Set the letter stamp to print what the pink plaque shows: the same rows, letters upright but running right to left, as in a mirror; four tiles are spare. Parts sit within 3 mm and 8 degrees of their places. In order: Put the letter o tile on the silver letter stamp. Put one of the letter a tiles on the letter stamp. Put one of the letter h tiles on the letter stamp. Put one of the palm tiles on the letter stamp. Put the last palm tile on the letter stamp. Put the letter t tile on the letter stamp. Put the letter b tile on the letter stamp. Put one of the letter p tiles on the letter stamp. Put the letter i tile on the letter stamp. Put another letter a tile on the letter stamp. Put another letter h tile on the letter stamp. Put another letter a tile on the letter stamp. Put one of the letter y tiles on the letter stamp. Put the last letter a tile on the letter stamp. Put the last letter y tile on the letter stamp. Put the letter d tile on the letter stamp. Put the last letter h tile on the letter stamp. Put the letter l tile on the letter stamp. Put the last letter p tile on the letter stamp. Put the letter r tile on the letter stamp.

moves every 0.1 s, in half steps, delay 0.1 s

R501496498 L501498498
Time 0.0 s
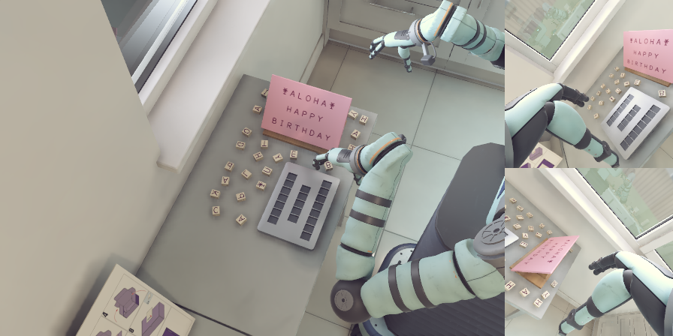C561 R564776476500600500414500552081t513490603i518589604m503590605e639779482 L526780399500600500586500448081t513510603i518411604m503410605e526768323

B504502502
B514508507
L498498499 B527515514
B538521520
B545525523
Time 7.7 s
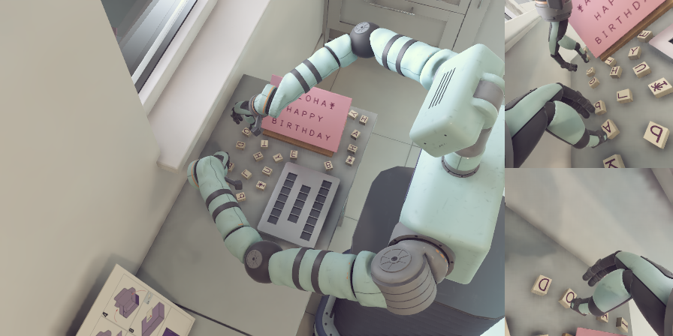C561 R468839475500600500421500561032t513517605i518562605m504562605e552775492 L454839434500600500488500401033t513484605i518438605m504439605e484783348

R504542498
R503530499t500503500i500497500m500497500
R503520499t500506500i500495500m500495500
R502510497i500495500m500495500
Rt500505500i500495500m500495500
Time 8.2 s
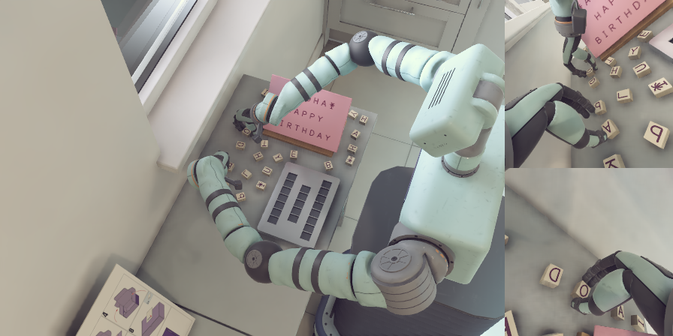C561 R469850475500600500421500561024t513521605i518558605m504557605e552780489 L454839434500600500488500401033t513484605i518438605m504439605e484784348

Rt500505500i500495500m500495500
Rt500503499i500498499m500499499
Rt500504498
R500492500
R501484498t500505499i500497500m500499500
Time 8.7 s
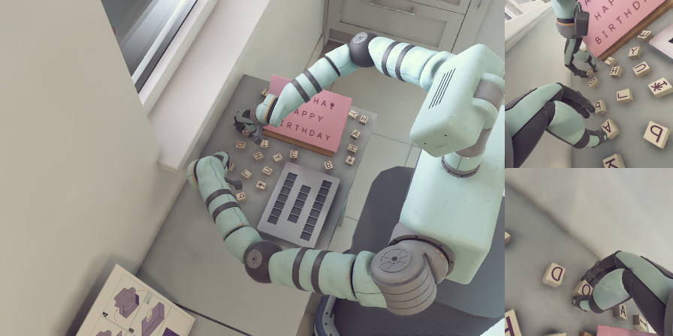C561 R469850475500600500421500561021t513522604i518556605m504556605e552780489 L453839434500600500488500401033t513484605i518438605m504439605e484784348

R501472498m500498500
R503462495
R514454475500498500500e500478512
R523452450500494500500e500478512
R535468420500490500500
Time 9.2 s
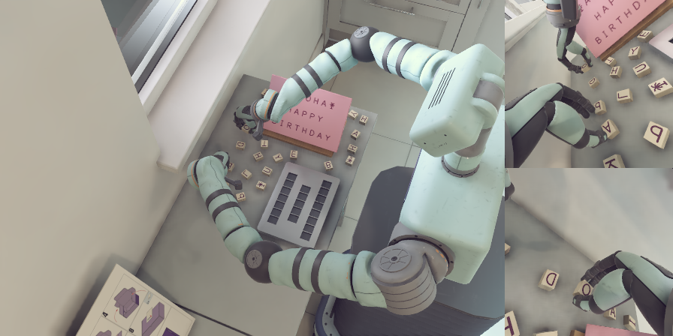C561 R470841472500600500420499560021t513523604i518556606m504556605e553775492 L454839434500600500488500401033t513484605i518438605m504439605e484784348

R547488395500486500500
R552496384500486500500
R552498384500486500500
R553500382499484497500e477524466
R551500385499486497500e473524461
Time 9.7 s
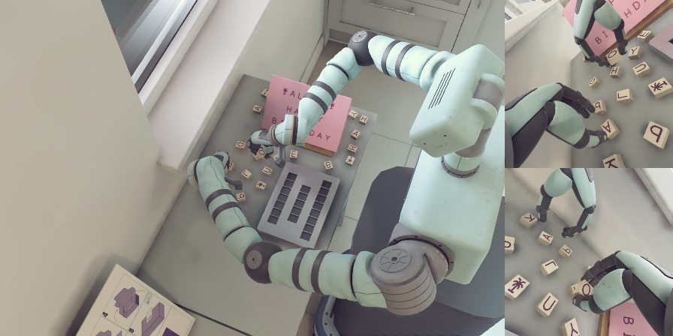C561 R483838443499600501413499550021t513522604i518556606m504556605e550781487 L454839434500600500488500401033t513484605i518438605m504439605e484784348

R545502398500488500500e477528459
R540508414500488500500
R529508438500492500500 L503496499
R519508460498496499500
R510504480498496499500
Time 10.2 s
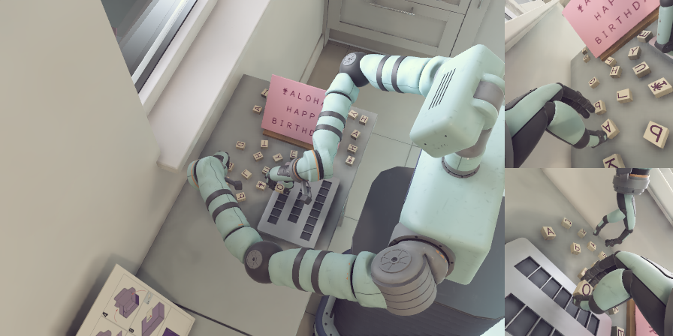C561 R493840419499600501409499541021t513522604i518556606m504556605e546788477 L454839434500600500488500401033t513484605i518438605m504439605e484784349

hold
R503496499500500500500
hold
hold
R500510500 L504520498
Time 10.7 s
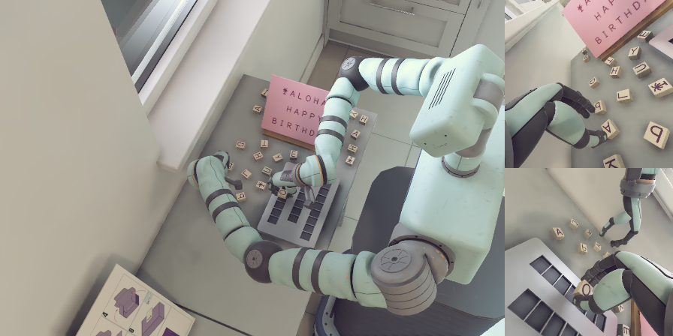C561 R494841418500600500408500540021t513522604i518556606m504556605e546788477 L454839434500600500488500401033t513484605i518438605m504439605e484784349

R500522500500498500500 L504542498500502500500
R500522500 L506540499
R502514501 L504530498t500497500i500503500m500503500
R503506499 L501518498t500494500i500505500m500505500
R501502498t501503499i500498499 L503510499i500505500m500505500
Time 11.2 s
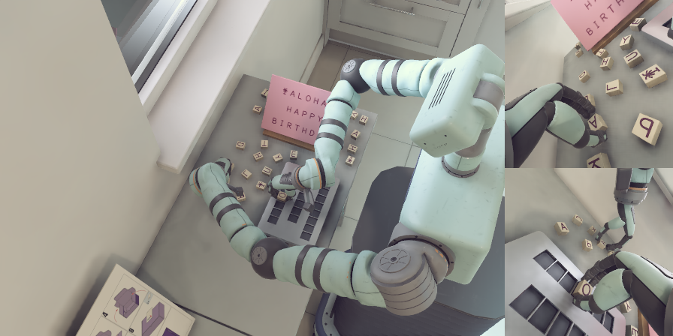C561 R494846418500600500408500539021t513522604i518556606m504556605e546790476 L454849434501600500487500401025t513480605i518442605m504442605e487787352

Rt500501500i500499500m500499500 Lt500495500i500505500m500505500
Rt500499500i500501500m500501500 Lt500495500i500505500m500505500
Rt500499500i500502500m500502500 Lt500498499i500502499m500500499
Rt500498500i500503500m500503500 Lt500496499i500502499m500500499
Rt500497500i500503500m500503500 Li500501499
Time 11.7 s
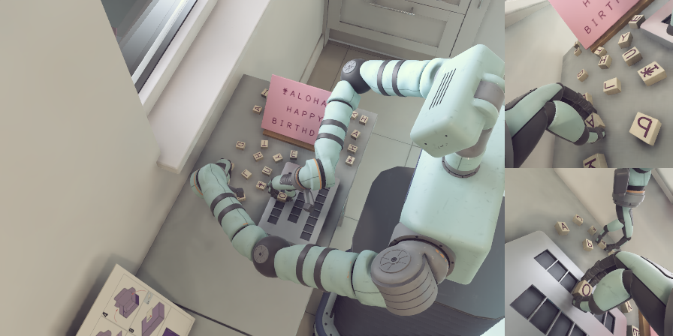C561 R493846418500600500408500539024t513521604i518557605m503558605e546790476 L454850434501600500487500401022t513478605i518444605m504444605e488787353

R503498499t500495500i500505500m500504500 Lt500494499i500503500m500502500
Rt500495500i500505500m500504500
Rt500496500i500505500
Rt500497500
hold
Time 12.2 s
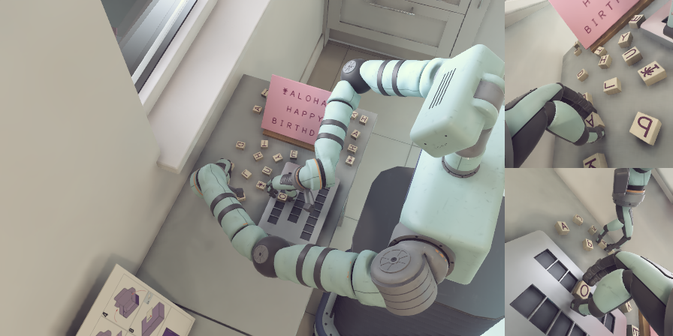C561 R494846418500600500408500539035t513515604i518563605m503562605e547790476 L454850434501600500487500401021t513477605i518444606m504444606e488787353

Rt501500500
Rt500501500
R501492498t500503500i500499500m500499500 L501490498
R501484498t500505500i500497500 L501484498
R501474498m500498500e492486505 L502474497
R502466504502498501500t500501500m500498500 L505462496500502500500
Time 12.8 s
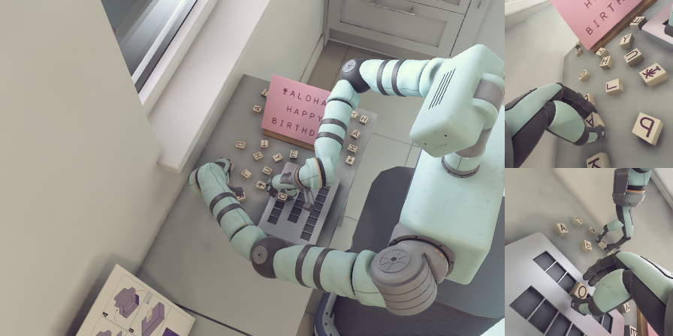C561 R493843418500600500408500539029t513519604i518561605m503561605e546789477 L454847434501600500487500401021t513477605i518444606m504444606e486787351

R506468520502486501500t500502500i500498500 L514452490500516500500
R516472541503470499500t500499500i500499500 L526450481500536500500
R543466559504448498500 L541468470500560500500
R571456568506430499500 L557488461500580500500
R596458558506426499500e596406598 L563496455500588500500
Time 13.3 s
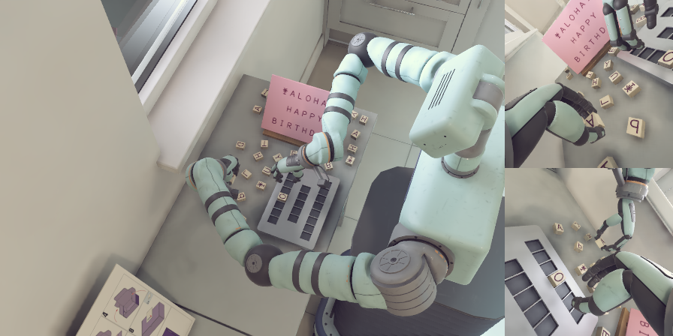C561 R502834430499600503400499502028t513519604i518560605m504560605e557775495 L462838428500600500447500415021t513477605i518444606m504444606e484785347

R609466542506430499500e598412573 L560496456500586500500
R592476527506444499500 L547496464498570499500
R568488516503460499500 L535498472499550497500
R556496513503468499500 L528500475499542497500
R552496512503470499500e527442513 L527498477498540499500
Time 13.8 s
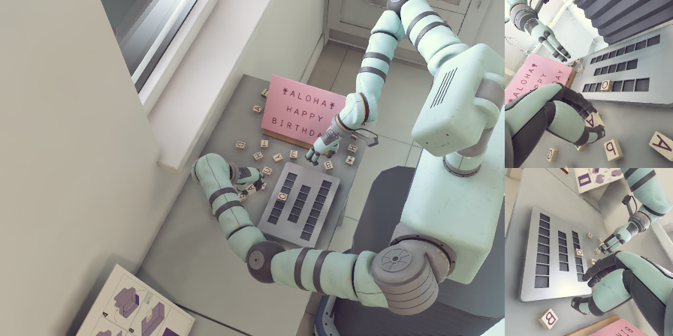C561 R525829439496600507411499455028t513519604i518560605m503560605e579759508 L474838419500600500408500460021t513477605i518444606m504444606e485785349

R564504523503460499500e509398508 L535498472500550500500
R589516543504446501500e539398506 L548498462500570500500
R591526555504442501500e557432504 L553500458500578500500
R570534558503448502500 L551502462500572500500
R543534552502462501500 L540508469498556499500
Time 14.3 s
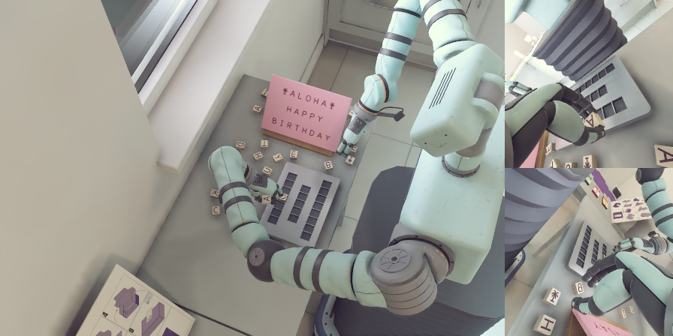C561 R544835450490599507441499419028t513519604i518560605m503560605e590739510 L486839410500600501402499521021t513477605i518444606m504444606e485785349

R521526538503476499500 L524510478498540499500
R509516523503486499500 L514508485498524499500
R502506508501494498500
hold
hold
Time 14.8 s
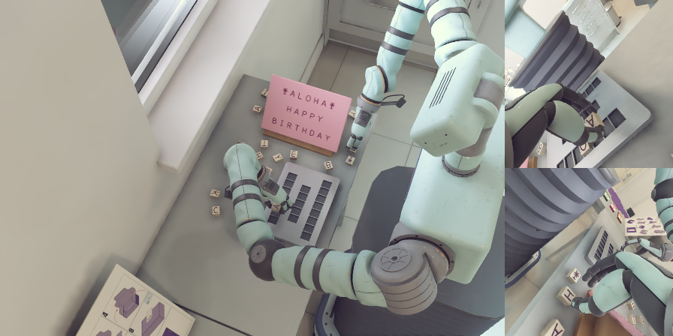C561 R547839456489599506451500413028t513519604i518560605m503560605e590737509 L489841407500600500408500540021t513477605i518444606m504444606e486786350

R502520501 L502510497500502500500
R501544503 L501524496
R501542503 L499522497
R500530500t500502500i500497500m500497500 L499514497
R501518496t500504500i500495500m500495500 L501506496t501496499i500504499m500503499
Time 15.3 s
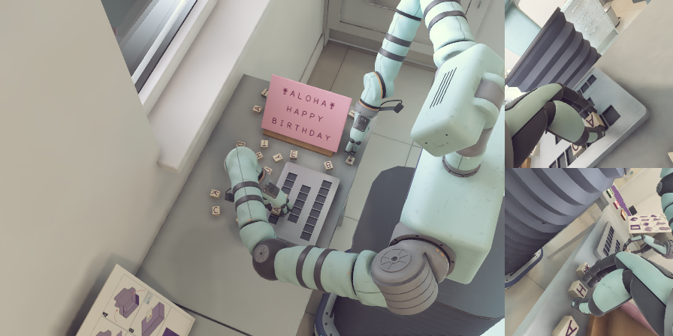C561 R547848457489599506451500413028t513519604i518559605m504559605e589746510 L489845407500600499409501541021t513477605i518444606m504444606e488788351

R501510496t500504500i500495500m500495500 L501502496t501497499i500503499m500502499
R501502496t500504500i500495500m500495500 Lt500499500i500501500m500501500
R501498496t500504500 Lt499500500i500499500m500499500
Rt500502500i500499500m500499500 Lt500501500i500498500m500498500
Rt500503499i500498499 Lt500502500i500497500m500497500
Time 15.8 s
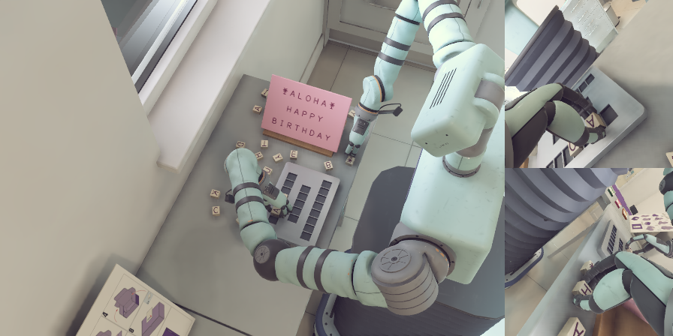C561 R547850457489599506451500413018t513523605i518554606m504553605e589748510 L489846407500600500409500541023t513479605i518443606m504443605e488789351

R499492497 L501492498i500497500m500497500
R499484497t500504499i500496499m500497499 L501484498t500505500i500494500m500495500
R501474498 L502474497t500503500i500496500
R501464496 L501466498500498500500t500500499i500500499m500500499
R495454482 L497468505500484500500t500499500i500502500m500502500
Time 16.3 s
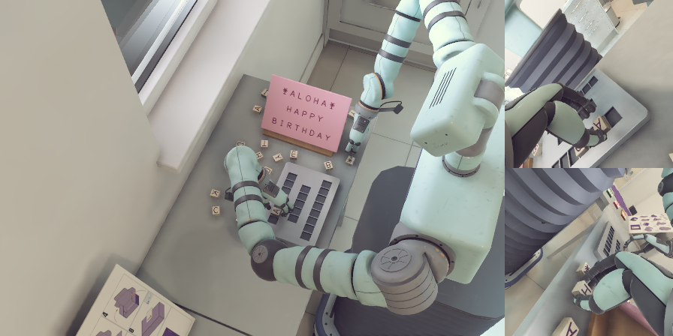C561 R547845457489599506451500413017t513523604i518553605m503553605e589743510 L489841407500600500408500540031t513482605i518438606m503438605e486786350

R487450465500498500500 L495474516500464500500
R473460442 L487484527502440501500i500501500
R459474423500496500500 L483494537502420501500
R443488420500494500500 L482498543501412498500
R428498427500492500500 L482498543501412498500
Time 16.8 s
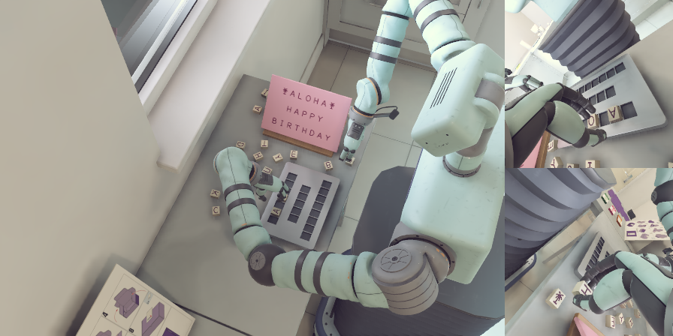C561 R537836441489599506454500411017t513523604i518552605m503552605e573742507 L485838416500600499402500481029t513482605i518440605m503440605e485787347

R419506438500492500500 L482498543502412501500
R413510446499494502500 L483496541502412501500
R421508453499494502500 L486496536502422501500
R434508459 L489500531502434501500
R450508470501498503500 L492500523502452501500
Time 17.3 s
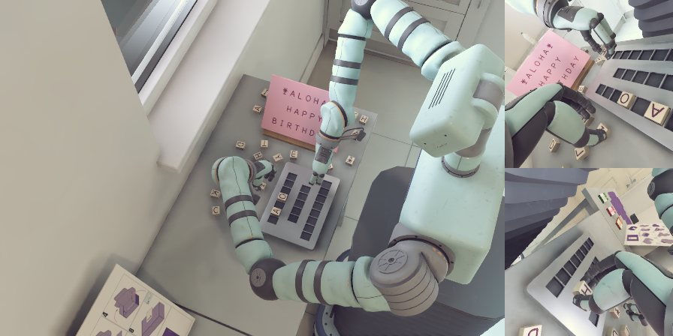C561 R514840426489599505460500409017t513523604i518552605m503552605e548744494 L480838428500600499445500416029t513482605i518440605m503440605e486791341

R468508479 L496500514502468501500
R485502490 L500498507502484501500
L502498501
hold
hold
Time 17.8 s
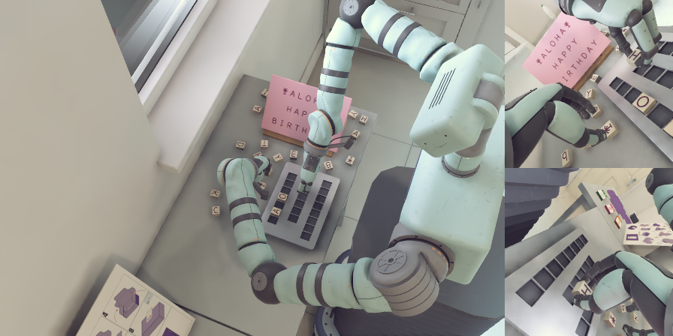C561 R511841424488599505460500408017t513523604i518552605m503552605e544745491 L480839429500600500454500411029t513482605i518440605m503440605e487793340

R500512500500496500500 L501522498
R500524500500494500500 L501544498
R501522498 L501542498
R501514498 L501530498t500497500i500503500m500503500
R503506499 L501520498t500495500i500505500m500505500
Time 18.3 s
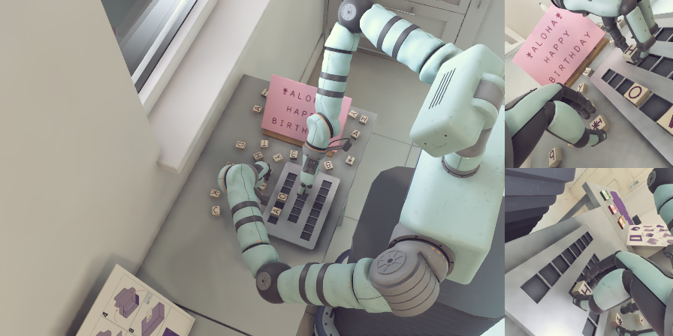C561 R510846424488599505462500407017t513523604i518552605m503552605e543749491 L479848429500600500454500411027t513481605i518441605m504441605e490796341

R503502499i500499500m500499500 L502510497500500500500t500495500m500505500
Rt500501500 L504502498t500495500i500505500m500505500
Rt500499500i500501500m500501500 Lt500498500i500501500m500501500
Rt500498500m500501500 Lt500496499i500502499m500501499
Rt500497500i500502500m500502500
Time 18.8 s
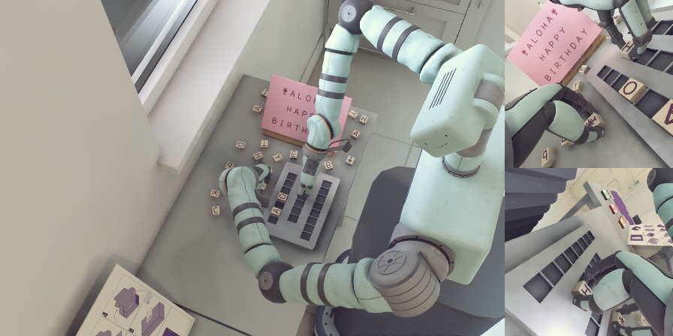C561 R511846424488599505462500407019t513522604i518554605m503554606e543750491 L480849429500600500454500411018t513476605i518446605m504446605e490797341

Rt500497500i500503500m500503500 Lt500495498i500504499m500503499
Rt500495500i500504500m500504500 Lt500496499
Rt500495500
hold
Rt501497500
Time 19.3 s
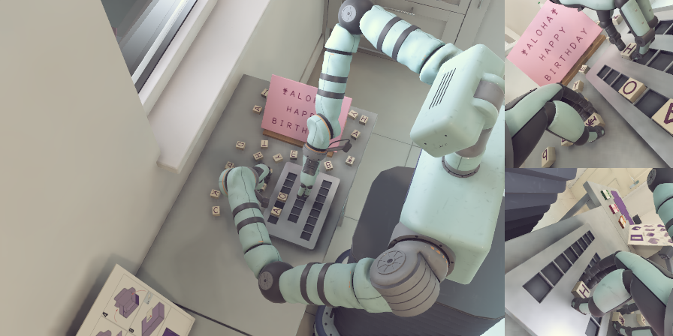C561 R510846424488599505462500407029t513517604i518558605m503558606e543750491 L480850429500600500454500411017t513476604i518447605m503447605e490797341

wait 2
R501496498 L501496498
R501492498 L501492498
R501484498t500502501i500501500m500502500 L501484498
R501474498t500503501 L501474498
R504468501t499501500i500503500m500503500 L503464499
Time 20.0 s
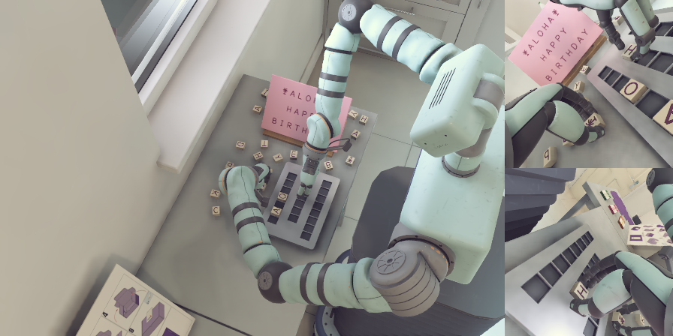C561 R510844424488599505462500407030t513517605i518559605m503559606e543747491 L480848429500600500454500411017t513476604i518447605m503447605e489796341

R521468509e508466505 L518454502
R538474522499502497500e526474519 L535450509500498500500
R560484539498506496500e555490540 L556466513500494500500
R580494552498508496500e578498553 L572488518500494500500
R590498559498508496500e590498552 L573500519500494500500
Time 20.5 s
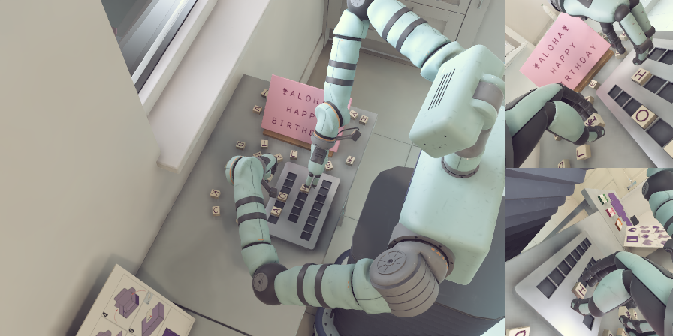C561 R523838433490599504459500409032t513517604i518561605m503561606e556742500 L491838432500600500457500410017t513476604i518447605m503447605e488795340

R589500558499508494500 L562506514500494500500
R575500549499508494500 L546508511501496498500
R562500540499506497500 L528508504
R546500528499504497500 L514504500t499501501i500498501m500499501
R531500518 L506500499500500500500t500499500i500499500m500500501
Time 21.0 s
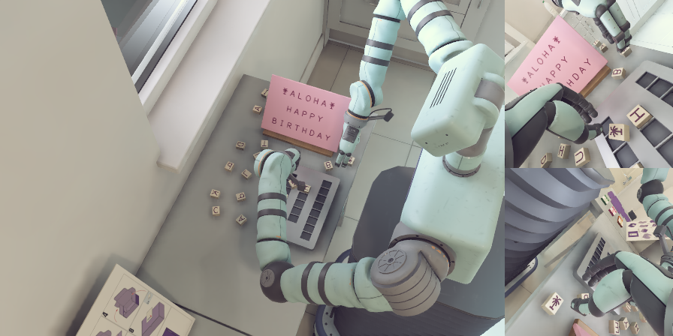C561 R541838445493600503453500412032t512517604i518561605m503561606e578740508 L502840435500600500460500408011t513472604i518449604m504449605e491798342

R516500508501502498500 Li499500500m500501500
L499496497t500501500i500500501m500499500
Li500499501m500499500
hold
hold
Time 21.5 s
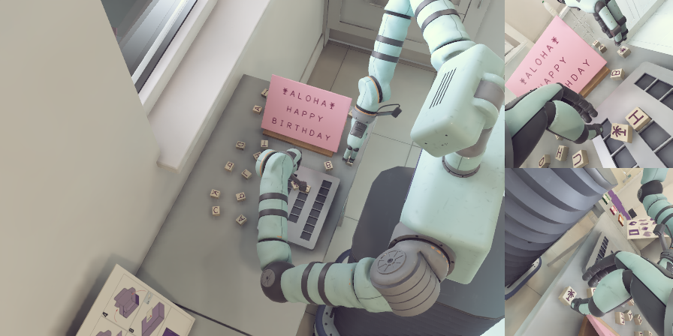C561 R544839447494600503452500412032t512517604i518561605m503561606e580740508 L502841435500600500460500408013t513473604i518448606m503448605e491798342

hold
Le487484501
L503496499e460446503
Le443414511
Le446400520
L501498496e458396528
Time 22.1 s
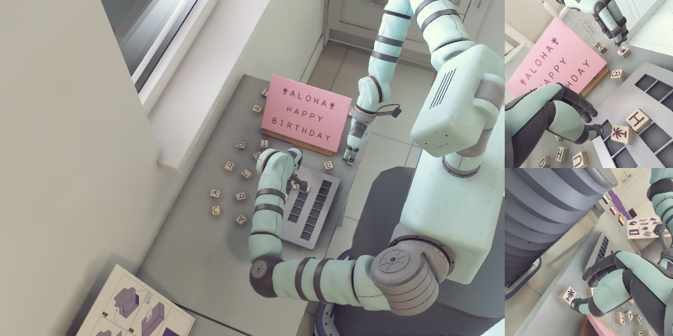C561 R544839447494600503452500412032t512517604i518561605m503561606e580740508 L502840435500600500460500408013t513473604i518448606m503448605e481782344

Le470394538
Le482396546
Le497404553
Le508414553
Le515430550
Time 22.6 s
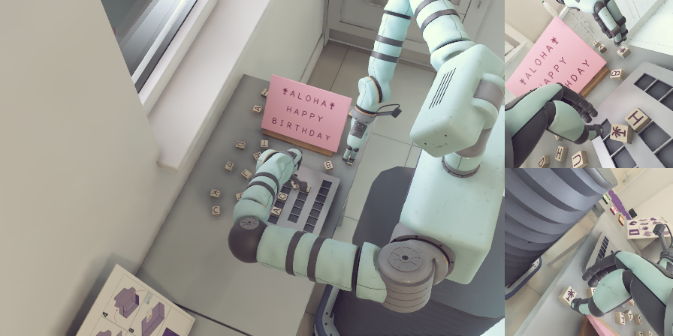C561 R544839447494600503452500412032t512517604i518561605m503561606e580740508 L502840435500600500460500408013t513473604i518448606m503448605e478754357

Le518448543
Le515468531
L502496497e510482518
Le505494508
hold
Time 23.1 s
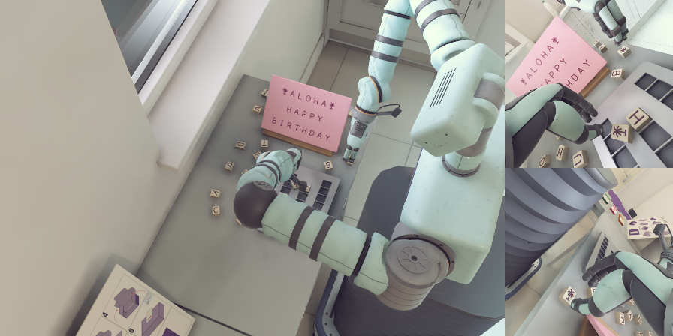C561 R544839447494600503452500412032t512517604i518561605m503561606e580740508 L502841435500600500460500408013t513473604i518448606m503448605e481744364

hold
hold
L503496492500508500500t500502500i500498500m500498500
L504496486500516500500t500508500i500493500m500493500
L504494479500522500500t500510500i500490500m500490500
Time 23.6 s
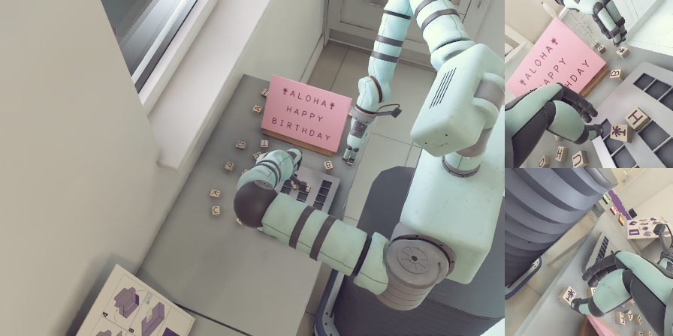C561 R544839447494600503452500412032t512517604i518561605m503561606e580740508 L502840434500600500456500410015t513474604i518447606m503446605e480747362

L505494474500526500500
L506494473500528500500t500505500
L506494476500528500500
L505494482500522500500
L503496488500514500500
